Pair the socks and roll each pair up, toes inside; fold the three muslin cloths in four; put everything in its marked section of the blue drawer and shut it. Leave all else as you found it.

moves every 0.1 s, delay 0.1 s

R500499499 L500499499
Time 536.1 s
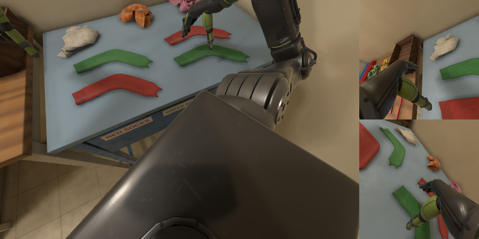C565 R516570361500600500422500562096t515488623i521606624m504606625r487607622l472604602e589572328 L402549325500600501578500437096t515512623i521394624m504394625r487393622l472396602e401530240 E449565

E507490
E524466
E544437
E556418
E554421
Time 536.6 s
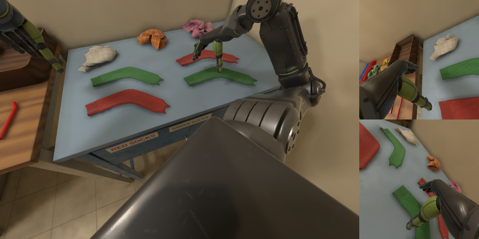C556 R530573356500600500429500571096t515488623i521606624m504606625r487607622l472604602e599575315 L413552333500600501570500429096t515512623i521394624m504394625r487393622l472396602e403532249 E456556

E538446
hold
hold
hold
hold
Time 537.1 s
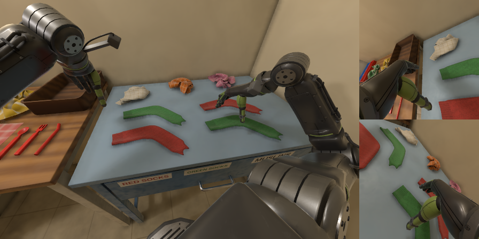C542 R551578346500600500442500581096t515488623i521606624m504606625r487607622l472604602e612579295 L431557344500600501558500418096t515512623i521394624m504394625r487393622l472396602e407537262 E465542

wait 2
E498499
E484497
E456493
E422488
E393483
E377481
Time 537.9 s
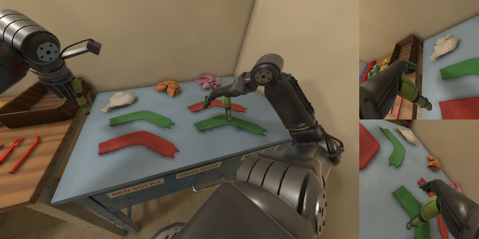C540 R525578354500600500426500567096t515488623i521606624m504606625r487607622l472604602e595580316 L408558326500600501573500432096t515512623i521394624m504394625r487393622l472396602e402538241 E453540

E379481
E398484
E432490
hold
hold
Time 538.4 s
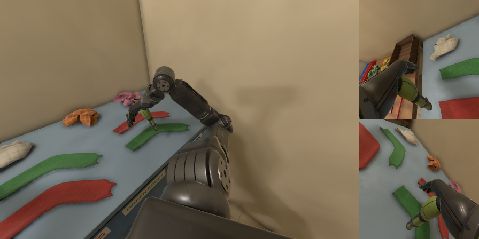C536 R458580348500600500402500521096t515488623i521606624m504606625r487607622l472604602e538582350 L372560265500600501598500478096t515512623i521394624m504394625r487393622l472396602e409540189 E423535

hold
hold
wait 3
E506500
E521501
E542502
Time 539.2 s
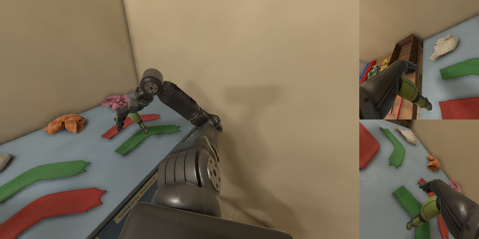C535 R453580346500600500401500517096t515488623i521606624m504606625r487607622l472604602e533582352 L370560259500600501598500483096t515512623i521394624m504394625r487393622l472396602e410540185 E420535

E566504
E590506
E613507
E633509
E649510
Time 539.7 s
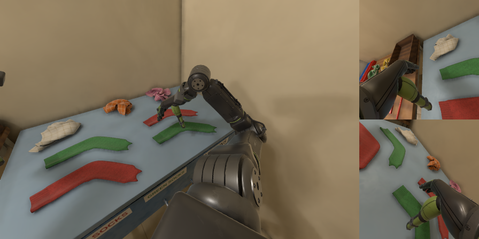C537 R499580355500600500414500551096t515488623i521606624m504606625r487607622l472604602e576582332 L391559305500600501585500448096t515512623i521394624m504394625r487393622l472396602e401539221 E441536

E663511
E673511
E680511
E682511
E681512
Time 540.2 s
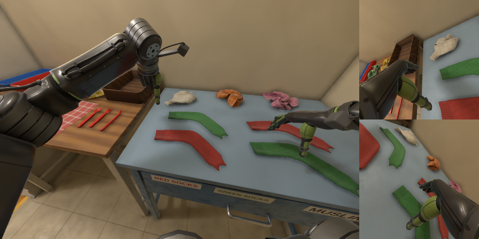C540 R607578301500600500495500600096t515488623i521606624m504606625r487607622l472604602e630580225 L504558363501600500505500400096t515512623i521394624m504394625r487393622l472396602e440538307 E498540

E674511
E664511
E650510
E633509
E613507
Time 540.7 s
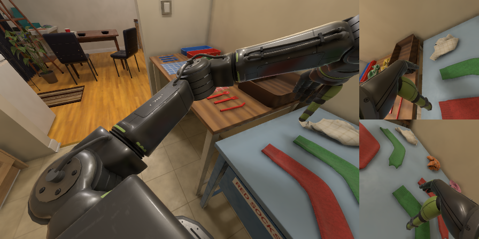C543 R626577199500600500571500571096t515488623i521606624m504606625r487607622l472604602e585579131 L604557317501600500429500430096t515512623i521394624m504394625r487393622l472396602e520537327 E546543

E591506
E567504
E542503
hold
hold
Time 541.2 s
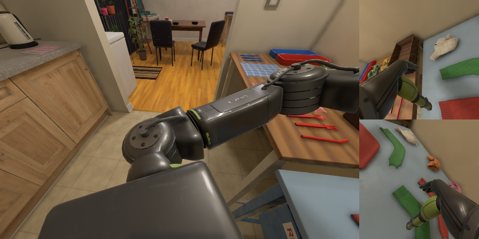C545 R598577145500600500596500530096t515488623i521606624m504606625r487607622l472604602e530578103 L633556259501600500404500471096t515512623i521394624m504394625r487393622l472396602e564536308 E573545

hold
hold
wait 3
E490501
E470505
E440510
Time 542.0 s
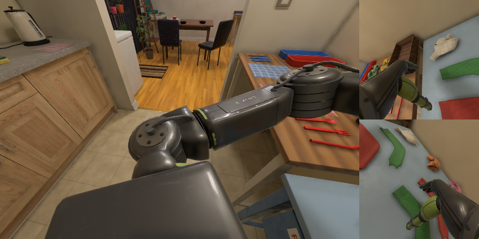C545 R596577143500600500596500527096t515488623i521606624m504606625r487607622l472604602e527578103 L634556256501600500404500473096t515512623i521394624m504394625r487393622l472396602e565536306 E575545

E409516
E381521
E360525
E347527
E342528
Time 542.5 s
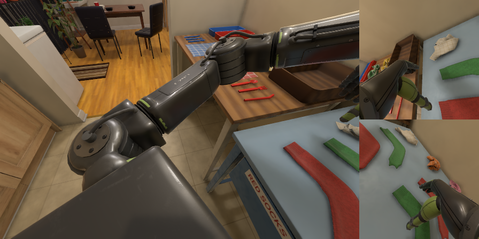C551 R628574210500600500566500575096t515488623i521606624m504606625r487607622l472604602e592576138 L598554325501600500434500425096t515512623i521394624m504394625r487393622l472396602e513534330 E542551

E347527
E361524
E383521
E412516
E446510
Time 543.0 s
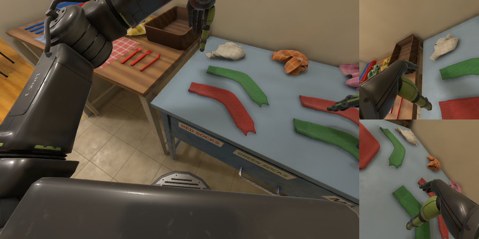C558 R611572299500600500500500600096t515488623i521606624m504606625r487607622l472604602e630574222 L512551367501600500499500400096t515512623i521394624m504394625r487393622l472396602e445532315 E501558

hold
hold
hold
hold
hold
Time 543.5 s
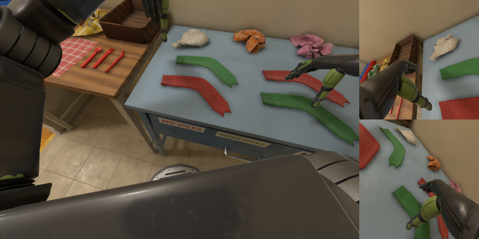C560 R596571319500600500482500598096t515488623i521606624m504606625r487607622l472604602e629573246 L486551367500600500518500402096t515512623i521394624m504394625r487393622l472396602e430531303 E490560

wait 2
R499496499 L499497499
R499491499e500493500 L499492499e501493500
R499486500e500487499 L499486499e501486500
R499481500e500482499 L499480499e501481500
R499476499e500479501 L499476499e502479500
R499473499e500477502 L499473500e503476500
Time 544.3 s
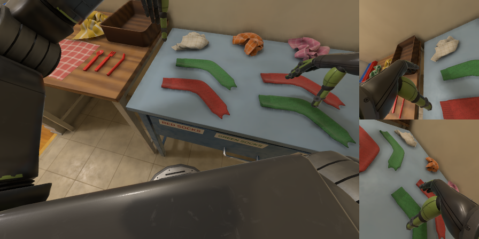C560 R596571319500600500482500598096t515488623i521606624m504606625r487607622l472604602e630573247 L486550367500600500518500402096t515512623i521394624m504394625r487393622l472396602e430531303 E490560

R499475499e500478501 L499475500e502476500
R499478499e500479500 L499478499e501478500
R499480499e500481499 L499481499e501481500
R499481499e500483499 L499481499e501482500
R499482499e499483499 L499482499e501483500
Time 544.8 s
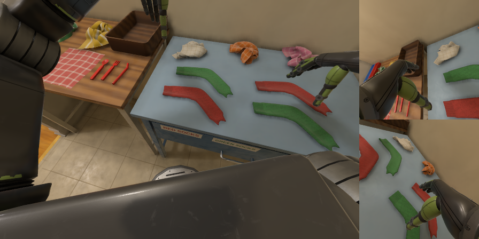C560 R596569319500600500482500598096t515488623i521606624m504606625r487607622l472604602e630572247 L486549367500600500518500402096t515512623i521394624m504394625r487393622l472396602e431530303 E490560

R499480499e499482500 L499480499e501481500
R499478499e500480500 L499478499e501479500
R499479499e500481499 L499480499e501480500
R499480499e500482499 L499481498e501481500
R499481499e499483499 L499481498e501482500
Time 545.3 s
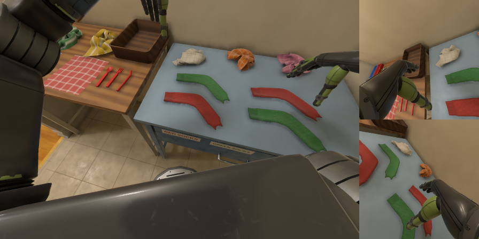C560 R596569319500600500482500598096t515488623i521606624m504606625r487607622l472604602e630572247 L486549367500600500518500402096t515512623i521394624m504394625r487393622l472396602e430530303 E490560

R499480499e499482499 L499479499e501481500
R499478499e500480499 L499478499e501479500
R499478499e500480499 L499479499e501479500
R499479499e500481499 L499479499e501480500
R500481499e499482498 L499481498e501481501
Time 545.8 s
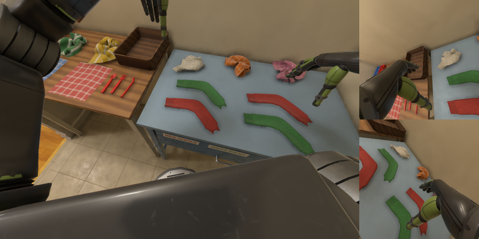C560 R596570319500600500482500598096t515488623i521606624m504606625r487607622l472604602e630571247 L486549367501600500518500402096t515512623i521394624m504394625r487393622l472396602e430529303 E490560

R499486499e498486496 L499486498e500485501
R499492498e499492497 L499493499e500491501
L499498499
hold
hold
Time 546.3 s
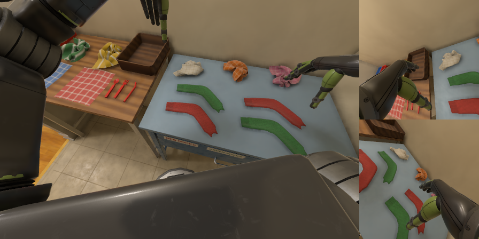C560 R596572319500600500482500598096t515488623i521606624m504606625r487607622l472604602e629574246 L486552367500600500518500402096t515512623i521394624m504394625r487393622l472396602e430531303 E490560

R499498499
hold
B500499496
B500497484
B500494468
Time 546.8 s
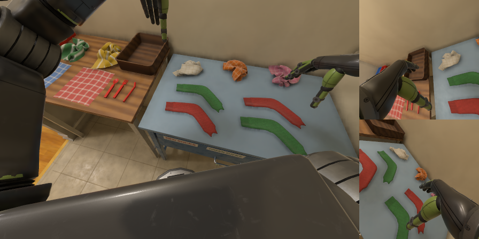C560 R596571319500600500482500598096t515488623i521606624m504606625r487607622l472604602e629573247 L486551367501600500518500402096t515512623i521394624m504394625r487393622l472396602e430531302 E490560

B500492454
B499489443
B499488436
B499487431
B499487430
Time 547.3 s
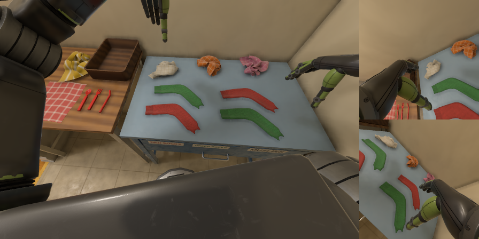C560 R596572319500600500482500598096t515488623i521606624m504606625r487607622l472604602e628574249 L486551367500600500518500402096t515512623i521394624m504394625r487393622l472396602e427531301 E490560

B499487434
B499489441
B499491452
B500494465
B500497480
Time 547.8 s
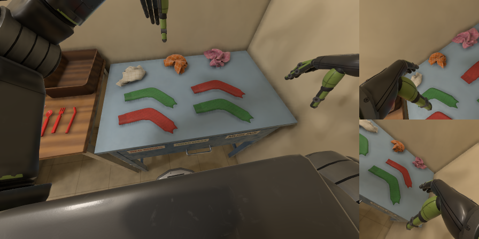C560 R596572319500600500482499598096t515488623i521606624m504606625r487607622l472604602e629573246 L486551367500600500518500402096t515512623i521394624m504394625r487393622l472396602e429531303 E490560

hold
hold
hold
hold
hold
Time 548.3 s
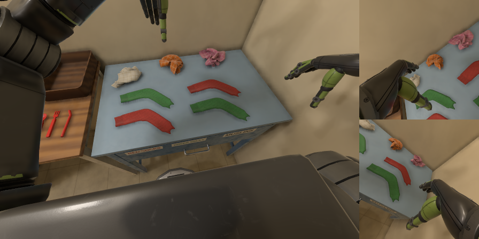C560 R596571319500600500482500598096t515488623i521606624m504606625r487607622l472604602e630573246 L486551367501600500518500402096t515512623i521394624m504394625r487393622l472396602e430531303 E490560

E501495
L498499499 E505480
E508467
E508467
hold
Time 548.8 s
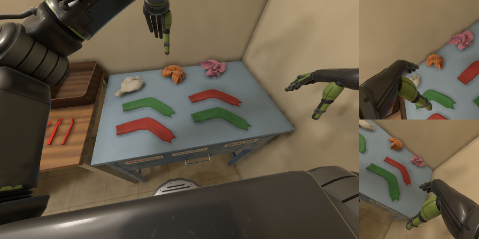C555 R598573315500600500484500599096t515488623i521606624m504606625r487607622l472604602e630575242 L489553366501600500516500401096t515512623i521394624m504394625r487393622l472396602e431533303 E491555

hold
hold
hold
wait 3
R498500499500499500500t500511501i500489501m500488500r500488500l500491504 L500500498500501500500t500489501i500511501m500512500r500512500l500509505
R497501500 L501503497500503500500
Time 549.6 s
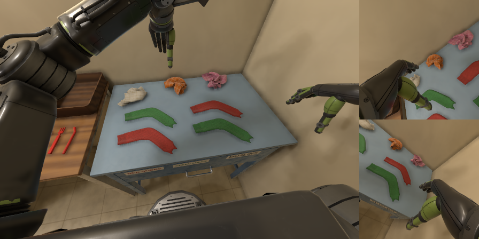C552 R599574313500600500485500599096t515488623i521605624m504606625r487606622l472604602e630576240 L491554365500600500514500401096t515512623i521395624m504394625r487393622l472396602e432534303 E492552

R497503501500498500500t500512501i500487500m500488500r500489500l500493503 L503506496500505500500t500486501i500513500m500512500r500511500l501509504
R496506502500496500500t500512500i500489500m500488500r500489500l501493503 L505509495500506500500t500488500i500511500m500512500r500512500l501509503
R495509503500495500500t500512500i500488500m500488500r500488500l501486503 L508512494500509500500t500488500i500512500m500512500r500512500l500508502
R495510503501495500500t500512500i500488500m500488500r500488500 L509516493500511500500t500488500i500512500m500512500r500512500l500515502
R494512504501493500500t500511500i500489500m500489500r500489500 L511520491500513499500t500489500i500511500m500511500r500511500l500507501
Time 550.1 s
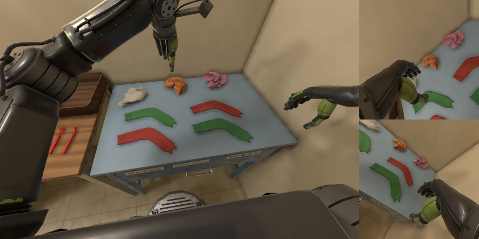C552 R597578315500600500478500598061t515509624i521584625m504585625r488585622l473586609e629577239 L494559363500600500502500400060t515491624i521416625m504416625r488415622l472412609e431537303 E492552

R492514505500492500500t500505500i500498500m500499500r500494500l500496500 L512522491500515499500t500490499i500505499m500503499r500506500l500506500
R492515506500492500500t501519497i500491499m500495499r500495500l500496500 L513522491500516500500t500499500i500503500m500504500r500504500l500503500
R492515506500492500500t500503500i500498500m500497500r500498500 L514523490500517500500t500498500i500503500m500502500r500502500
R492515505500492500500t501511498i500491499m500494499 L514524490500517500500t501483497i500511499m500507499l500502500
R492515505500492500500t499494501i500502500m500499500 L514524490500516499500t500499500i500501500m500501500
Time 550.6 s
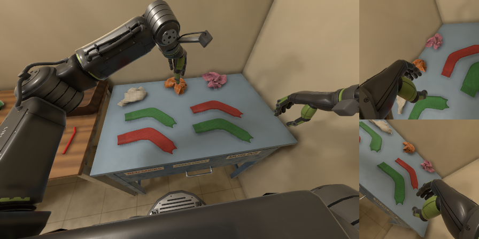C552 R593587319500600500463500593035t515524624i521573625m504575625r488576622l473578609e629578238 L502573358500600500470500405037t515478624i521428625m504425625r488424622l472422610e428548304 E492552

R492516506501492500500 L514524490500516499500i500497500
R492516506501492500500 L514524490500517500500e501515500
R492516505500492500500 L514524490500517500500e502514500
R492515505500491500500 L514523490500516500500e503513500
R492515506500491500500 L513523490500516499500
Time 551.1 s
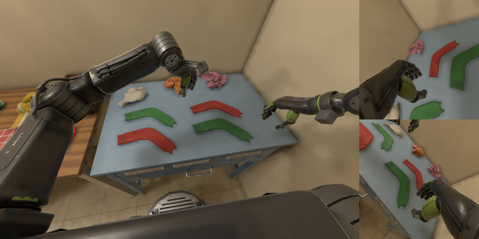C552 R590596322500600500450500587041t515519624i521575625m504575625r488576622l473578609e629578238 L510586354500600500444500417041t515481624i521425625m504425625r488424622l472423609e428555304 E492552

R492515506500492500500e503493502 L513524490500517499500
R491516506501492500500 L514524491500517500500
R492516506501492500500 L514523490500516500500
R492516506500492500500 L514524490500516500500
R492515505500492500500 L514524490500516499500
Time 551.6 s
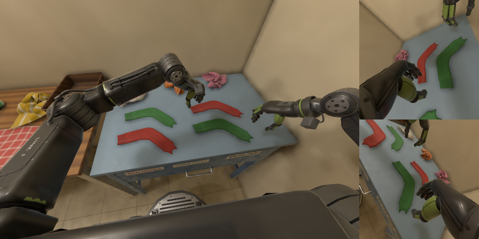C552 R586606326500600500437500578041t515519624i521575625m504575625r488576622l473578609e630575241 L518599350500600500421500438041t515481624i521425625m504425625r488424622l472423609e430564303 E492552

R492515505500492500500 L514524490500516499500
R492515506500492501500 L513523490500516500500
R493516505501492501500 L512523491500515500500
R493516504501493500500 L511523492500513500500
R494517504500495500500 L509523493500511500500
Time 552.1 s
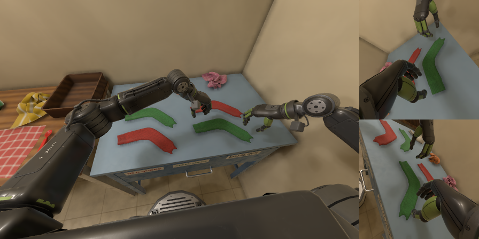C552 R582615330500600500426500567041t515519624i521575625m504575625r488576622l473578609e631571246 L525613345500600500407500464041t515481624i521425625m504425625r488424622l472423609e436572302 E492552

R495517503500496500500 L507521495500509500500
R496516501500497500500e502489507 L504519495500506500500
R497513501501498500500 L503516496500504499500
R498511500 L501512498501503499500
R499509499 L500509498
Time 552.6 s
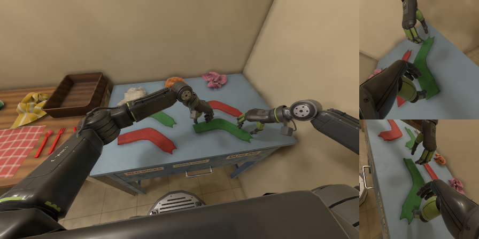C552 R580624331500600500422500563041t515519624i521575625m504575625r488576622l473578609e632566250 L529624343500600500403500476041t515481624i521425625m504425625r488424622l472423609e440578301 E492552

R499506498500499500500 L499506498500500500500
R499503499 L499503499
R499501499500500500500 L499501500
R499499499
hold
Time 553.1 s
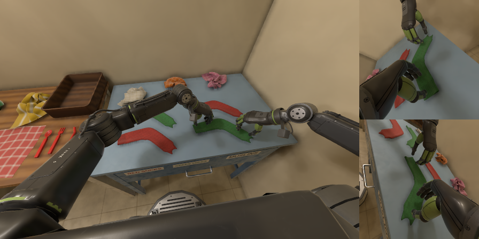C552 R580627331500600500422500562041t515519624i521575625m504575625r488576622l473578609e632565252 L529627343500600500403500477041t515481624i521425625m504425625r488424622l472423609e441580300 E492552

hold
hold
hold
R499498498 L498498498
R498497497 L498497498
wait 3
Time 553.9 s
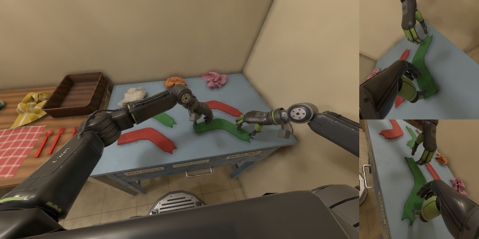C552 R580627331500600500422500562041t515519624i521575625m504575625r488576622l473578609e632565251 L528626343500600500403500477041t515481624i521425625m504425625r488424622l472423609e440580300 E492552

R501501500 L500501499
R503504500 L500504498
R505507499 L501508498
R506509499 L501511498
R505508499 L501509497
R503505499 L500505498
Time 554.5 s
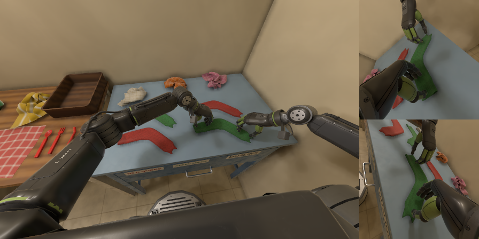C552 R582630331500600500422500562041t515519624i521575625m504575625r488576622l473578609e632566251 L529630343500600500403500477041t515481624i521425625m504425625r488424622l472423609e441582300 E492552

R501502499500501500500 L500502499
Le502496502
hold
hold
hold
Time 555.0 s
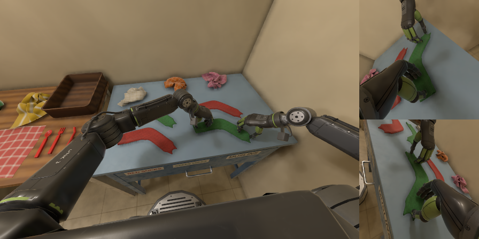C552 R583632331500600500422500563041t515519624i521575625m504575625r488576622l473578609e632567251 L530632343500600500403500477041t515481624i521425625m504425625r488424622l472423609e441582300 E492552

R499499499 L499500499
R499501499 L499501499
R499501499 L499501499
R499501499 L499501498
R499501499 L499502498
R500502499 L499502499
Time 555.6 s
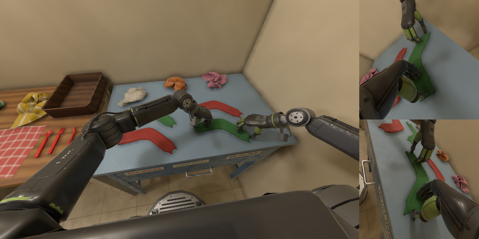C552 R583633331500600500422500563041t515519624i521575625m504575625r488576622l473578609e632567251 L529633343500600500403500477041t515481624i521425625m504425625r488424622l472423609e441582299 E492552

R500502499 L499501500
R499501499 L499501499
R499501499 L499502499
R499501499
R499502499
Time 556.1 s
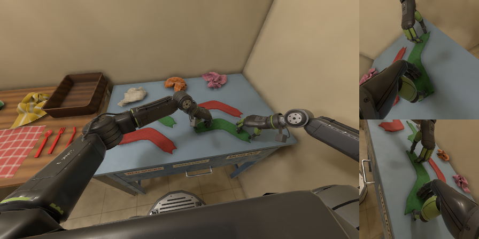C552 R583634331500600500422500563041t515519624i521575625m504575625r488576622l473578609e632567252 L529634343501600500403501477041t515481624i521425625m504425625r488424622l472423609e442583299 E492552

L499502499
R500501499 Li500500501
L499502499500500501500
Rt500499500i500501501m500501501
L499502499i500499500
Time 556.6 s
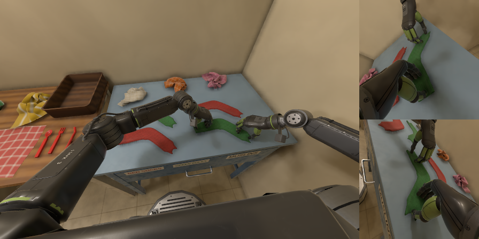C552 R583635332500600500422500563041t515519624i521575625m504575625r488576622l473578609e632567252 L530634343500600500403500477041t515482624i521426626m504425625r488424622l472423609e442583300 E492552

Rt500505500i500496501m500496501r500495500l500495500 Lt500495500i500506500m500504501r500505500l500504500
R499501499i500495500 L500502499m500504500
R498502499i500494500m500495500r500495500l500495500 L501502499t500495500m500505500r500505500l500504500
R498502499t500504500i500493499m500495500r500495500l500495500 Lt500496500i500507500m500505500r500505500l500504500
R498502499t500504500i500493500m500495500r500495500l500495500 L500502499t500496500i500506500m500505500r500505500l500505500
R498502499t500504500i500494500m500495500r500495500l500495500 L501502500t500496500i500507500m500505500r500505500l500505500
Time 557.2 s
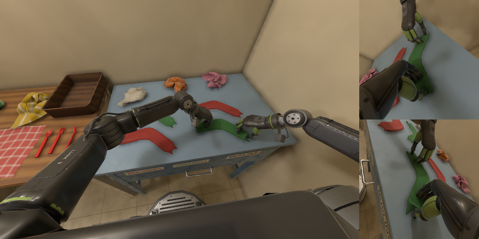C552 R583635332500600500422499563031t515524624i521569626m504570625r488570622l473572609e632567252 L530634343501600500403501477031t515476624i521431626m504430625r488431622l472427609e443583300 E492552

R498502499t500504500i500495500m500495500r500494500l500495500 Lt500496500i500507500m500505500r500505500l500505500
R498502499t500505500i500493500m500495500r500494500l500495500 L500502499t500495500i500507499m500505500r500505500l500506500
R498502499t500505500i500494500m500495500r500494500l500495500 L500502499t500495500i500507499m500505500r500505500l500506500
R498502499t500505500i500493500m500495500r500494500l500495500 L501502500t500495500i500507500m500505500r500505500l500506500
R498502499t500505500i500493499m500495500r500494500l500495500 L501502500t500495500i500505500m500505500r500505500l500506500
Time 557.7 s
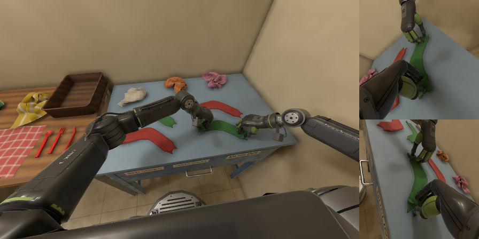C552 R582635333500600500422500563016t515530625i521560626m504562625r488561622l472564609e631567254 L532634343500600500403500477016t515470625i521441625m504438625r488439622l472436609e444583300 E492552

R498502499t500505500i500493499m500495500r500494500l500495500 Lt500495500i500506500m500505500r500506500l500506500
R498502499t500505500i500493499m500495500r500494500l500495500 L500502499t500495500i500507499m500505500r500506500l500506500
R498502500t500506500m500495500r500494500l500495500 L501502500t500494500m500505500r500506500l501506500
Rt500506499i500495499m500495500r500494499l500495500 Lt500494500i500506499m500505500r500506500l501506500
R499502499t500507499i500495499m500495500l500495500 Lt500493500m500505500r500506500l500506500
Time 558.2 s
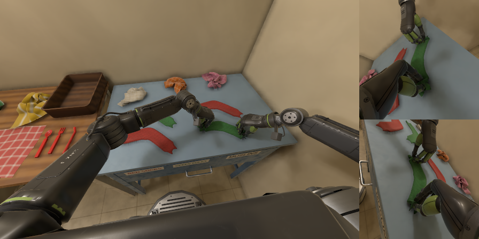C552 R581635334500600500422500563002t515536625i521552625m504555625r487552622l472556609e631568255 L533634344500600500403500477002t515464625i521449626m504445625r488447622l472446610e446582300 E492552

Rt500503499m500495500l500495500 L499503499t500497499m500505500
Rm500495500r500499500 L499503499i500502499m500506499
Rt501511497i499495498m500498499 L499502499t502478492i499510496m500504497
Rt503528489i498487494m500495496l501499500 Lt504462483i498518492m501507495
Rt505542478i497478489m501491494 Lt507451472i496524487m501510493
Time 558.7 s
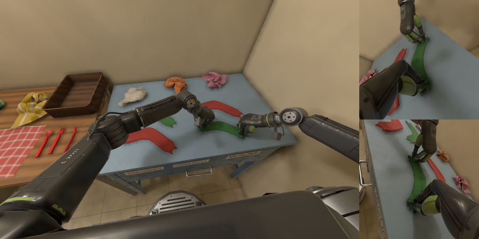C552 R581635334500600500422500563000t515536625i521550626m504550626r487547621l472550609e631568255 L533634344500600500403500477000t515465625i522452625m504451625r488453622l472451610e446582300 E492552

Rt506545473i497475487m501489494
hold
hold
Rt506543474i496474486 Lt507454472i496526486
Rm500488493
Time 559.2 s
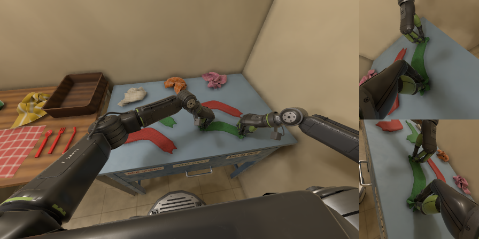C552 R581635334500600500422500563000t515541624i522551626m505551625r487547621l473549609e631568255 L533634344500600500403500477000t515461625i522450626m504450625r488453622l472452610e446582300 E492552

hold
Rm501487493e497514496
Re494526492
R500502498500500500500i496473486e492529491
Re491528492
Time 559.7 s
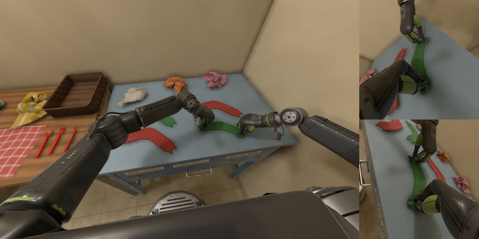C552 R581635334500600500422500563000t514543623i522551626m502550625r487547621l473549609e629576252 L533634344500600500403500477000t515461625i522450626m504450625r488453622l472452610e446582300 E492552

R500501498e491526493
R500499498t508540475e493519496 L499499499
R500495499e496509498 L499495500e498493503
R499490499 L499490500e497487504
R499485499m503485492 L498485499e497485505
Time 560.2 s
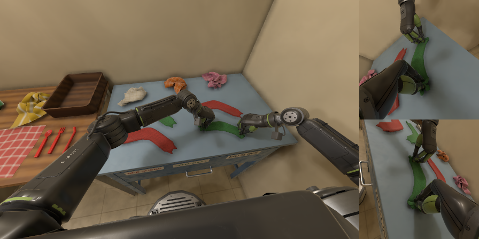C552 R581633334500600500422500563000t513549622i521546624m502552626r487547621l473549609e626583250 L533632344500600500403500477000t514460625i522449626m504450625r488453622l472452610e445579301 E492552

R499481498t508535477 L498481498e497482506
R499477498500499500500 L499477498e497481506
R498474499 L498474499e497483505
R496474500 L496474500e496485504
R491477501 L491476502e493486503
